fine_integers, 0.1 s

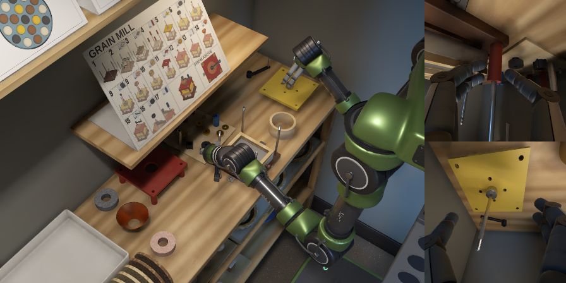R 534 -373 142, 32 -16 -93, 6 99 -15, 115, tips 0 -67 145, 12 65 147, -12 65 147. L 575 59 70, 34 -59 -73, 87 49 0, 29, tips 0 23 145, 12 -22 147, -12 -23 146. Base. Camera -57 991 1427, 38 -53 -76, -81 -59 1
53397,-37294,14184,437,28034,-2235,11476,0,-6661,14534,1152,6511,14675,-1151,6540,14671,57464,5896,6957,12305,21143,-4865,2872,0,2306,14506,1151,-2208,14680,-1151,-2343,14598,0,0,0

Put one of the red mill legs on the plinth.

53405,-37293,14177,437,28044,-2241,11479,0,-6628,14540,1151,6514,14678,-1151,6577,14673,57467,5869,6947,12306,21143,-4862,2945,0,2236,14499,1151,-2173,14677,-1152,-2534,14634,0,-18,-2
